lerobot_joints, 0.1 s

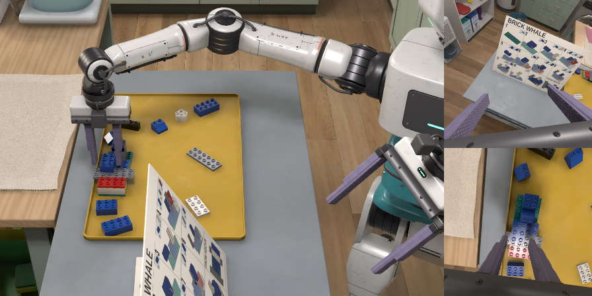R joints -47 103 35 49 -75 86 118, 360 -719 76, 0 0 -100, -49 87 0, 46. L joints 108 21 -75 86 96 -73 43, 540 -53 324, 38 -52 -76, -51 -81 30, 128. Torso joints 342. Base. Camera 1401 172 1185, -68 -38 -62, -49 87 1
{"right_j1.pos": -46.9, "right_j2.pos": 102.7, "right_j3.pos": 35.0, "right_j4.pos": 49.4, "right_j5.pos": -75.3, "right_j6.pos": 86.4, "right_j7.pos": 118.2, "right_grip.pos": 36, "left_j1.pos": 107.9, "left_j2.pos": 21.2, "left_j3.pos": -74.9, "left_j4.pos": 85.7, "left_j5.pos": 95.7, "left_j6.pos": -73.0, "left_j7.pos": 43.0, "left_grip.pos": 100, "t1.pos": 342.4, "forward.pos": 0.0, "left.pos": 0.0, "turn_left.pos": 0.0}

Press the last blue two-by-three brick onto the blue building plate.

{"right_j1.pos": -55.1, "right_j2.pos": 109.9, "right_j3.pos": 35.5, "right_j4.pos": 48.1, "right_j5.pos": -67.3, "right_j6.pos": 82.4, "right_j7.pos": 118.9, "right_grip.pos": 42, "left_j1.pos": 107.9, "left_j2.pos": 21.2, "left_j3.pos": -75.0, "left_j4.pos": 85.7, "left_j5.pos": 95.6, "left_j6.pos": -73.0, "left_j7.pos": 43.1, "left_grip.pos": 100, "t1.pos": 342.4, "forward.pos": 0.1, "left.pos": 0.0, "turn_left.pos": 0.0}
